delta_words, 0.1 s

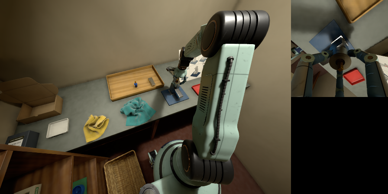R 250 587 536, 0 100 0, 72 0 69, 47, tips 0 -29 146, 28 16 146, -28 17 146. Base. Head -18 56. Camera 1544, 0 83 56, 100 0 0

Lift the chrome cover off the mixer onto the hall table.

R up 9 tipaway 0 close 15t500531484i463478476m537478477 B500500500
